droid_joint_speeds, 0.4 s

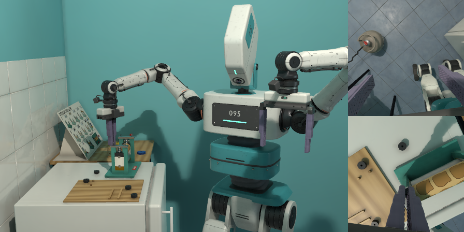R joints 40 128 -51 106 -63 79 82, 229 -582 166, 1 1 -100, -99 11 -1, 5. L joints -12 137 35 111 -41 88 -140, 353 264 298, 0 0 -100, 0 -100 0, 128. Torso joints 354. Base. Camera 1494 613 607, -82 -55 -18, -55 83 -1

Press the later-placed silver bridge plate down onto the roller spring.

[-0.04, 0.04, -0.01, 0.01, 0.04, -0.05, 0.28, 1.00, 0.00, 0.00, 0.00, 0.00, 0.00, 0.00, 0.00, 0.00, 0.000, 0.000, 0.000, 0.000]
